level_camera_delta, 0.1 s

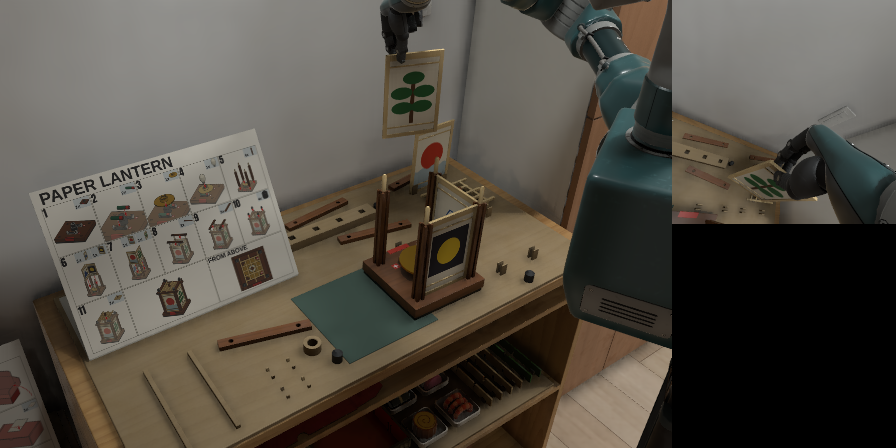R 115 455 1169, 12 99 7, -29 -3 96, 0, tips 15 39 124, 23 54 125, 6 54 125, -10 42 56, -22 41 51. Base. Camera 881, 0 58 82, 100 0 0

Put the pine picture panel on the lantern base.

R500496479500525500499t501513496i499494497m500494497r500500500l501500500 B500500500
